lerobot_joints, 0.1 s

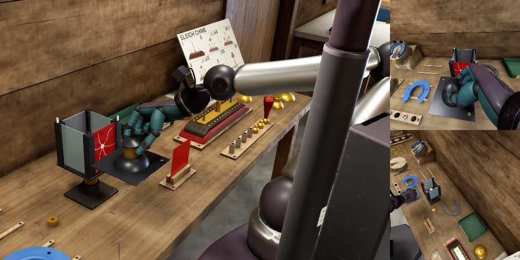R joints 97 41 125 132 -22 25 40, 365 171 208, -11 64 -76, 98 18 1, 15, tips 15 27 124, 15 68 125, 7 45 63, -10 42 56, -22 42 51. Torso joints 575. Camera -295 596 665, 65 -60 -46, -64 -76 8
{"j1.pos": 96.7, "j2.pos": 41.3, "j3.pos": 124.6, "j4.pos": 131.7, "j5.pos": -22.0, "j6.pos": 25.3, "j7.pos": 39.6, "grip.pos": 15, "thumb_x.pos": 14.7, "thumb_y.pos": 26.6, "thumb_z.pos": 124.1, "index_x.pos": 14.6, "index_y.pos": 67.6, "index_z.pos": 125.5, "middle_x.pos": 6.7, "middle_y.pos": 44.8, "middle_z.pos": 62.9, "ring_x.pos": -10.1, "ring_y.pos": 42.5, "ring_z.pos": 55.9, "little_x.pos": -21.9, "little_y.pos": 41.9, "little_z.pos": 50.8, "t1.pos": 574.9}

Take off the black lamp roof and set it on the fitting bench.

{"j1.pos": 89.8, "j2.pos": 38.5, "j3.pos": 110.0, "j4.pos": 138.8, "j5.pos": -25.1, "j6.pos": 11.3, "j7.pos": 36.3, "grip.pos": 0, "thumb_x.pos": 16.2, "thumb_y.pos": 42.7, "thumb_z.pos": 119.4, "index_x.pos": 17.8, "index_y.pos": 50.2, "index_z.pos": 120.1, "middle_x.pos": 6.8, "middle_y.pos": 44.8, "middle_z.pos": 62.8, "ring_x.pos": -10.6, "ring_y.pos": 42.0, "ring_z.pos": 56.5, "little_x.pos": -21.5, "little_y.pos": 41.9, "little_z.pos": 50.8, "t1.pos": 574.9}
